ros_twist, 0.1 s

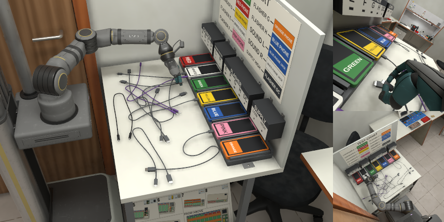R 580 76 848, 29 -2 -96, -7 -100 0, 2, tips 16 29 90, 15 50 92, 5 38 52. Base. Camera 255 -1138 1760, 16 74 -65, 97 -22 -1

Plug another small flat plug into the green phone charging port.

twist: {linear: {x: 0.066, y: -0.018, z: -0.064}, angular: {x: 0.03, y: -0.02, z: -0.06}}
gripper: {position: 0.000}
thumb: {thumb_x: 0.000, thumb_y: 0.000, thumb_z: 0.000}
index: {index_x: 0.000, index_y: 0.000, index_z: 0.000}
middle: {middle_x: 0.000, middle_y: 0.000, middle_z: 0.000}
cmd_vel: {linear: {x: 0.000, y: 0.000}, angular: {z: 0.00}}
